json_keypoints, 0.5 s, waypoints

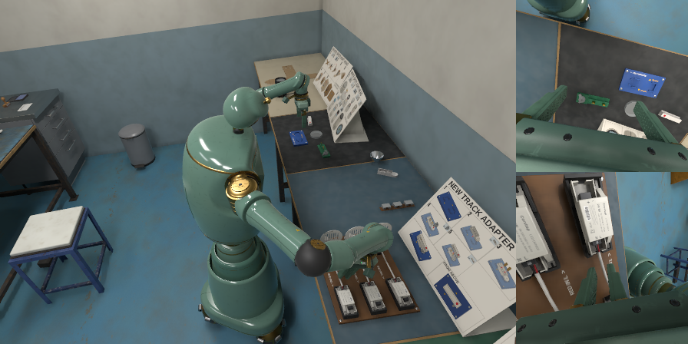R 390 -384 57, -43 3 -90, -90 -3 43, 18. L 422 438 214, 0 -1 -100, 0 100 -1, 110. Base. Camera 116 -1010 1055, 3 79 -62, 99 -11 -10
{"right": {"points": [441.8, -387.1, 165.8, 407.7, -383.1, 49.2, 373.2, -384.2, 65.6]}, "left": {"points": [421.9, 438.8, 333.9, 421.9, 503.2, 213.6, 421.7, 373.2, 214.3]}, "base": [0.0, 0.0, 0.000]}

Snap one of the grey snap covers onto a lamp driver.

{"right": {"points": [463.7, -400.2, 304.5, 483.3, -400.2, 184.6, 445.1, -400.2, 184.4]}, "left": {"points": [421.9, 439.4, 333.8, 421.9, 503.8, 213.4, 421.8, 373.8, 214.1]}}
